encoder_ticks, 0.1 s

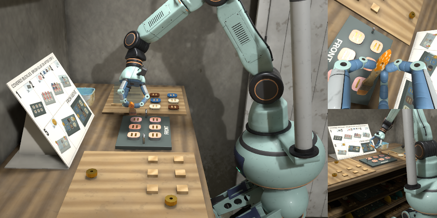R joints 14 15 105 43 61 -37, 454 30 106, 8 55 -83, 100 -5 6, 17, tips 0 -23 132, 12 9 129, -6 9 129. Torso joints 150. Base. Camera 361 1170 539, -3 -93 -36, -100 2 3
2206,2221,3243,2535,2738,1622,17,0,-23,132,12,9,129,-6,9,129,150,0,0,2048

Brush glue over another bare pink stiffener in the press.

2207,2230,3260,2554,2725,1600,1,0,-8,123,12,-1,126,-5,-8,120,150,0,0,2048
